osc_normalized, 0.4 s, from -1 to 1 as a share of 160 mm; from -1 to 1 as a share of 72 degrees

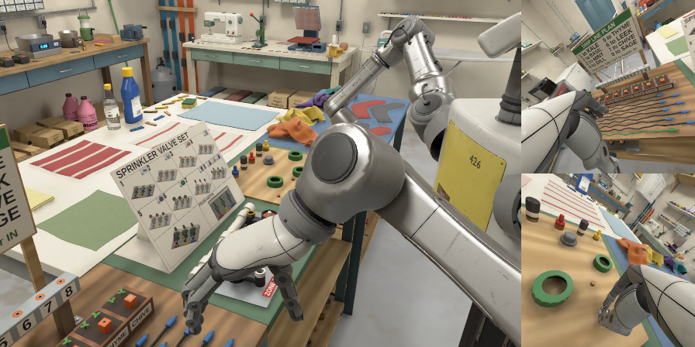R 266 -717 872, 0 0 -100, 34 -94 0, 4, tips 16 35 134, 17 63 135, 7 48 69, -11 46 60. L 560 333 1179, 0 0 -100, -100 0 0, 104, tips 9 10 133, 25 -112 135, 7 -113 135, -11 -113 131. Base. Camera 560 716 1567, -4 -89 -46, -100 4 1

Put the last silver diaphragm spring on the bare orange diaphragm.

[0.008, 0.012, 0.122, 0.000, 0.000, 0.000, 1.00, 0.000, 0.000, 0.000, 0.000, 0.000, 0.000, 0.000, 0.000, 0.000, 0.000, 0.000, 0.000, 0.002, -0.002, 0.000, 0.000, 0.000, 0.000, -1.00, 0.000, 0.000, 0.000, 0.000, 0.000, 0.000, 0.000, 0.000, 0.000, 0.000, 0.000, 0.000, 0.000, 0.000, 0.000]
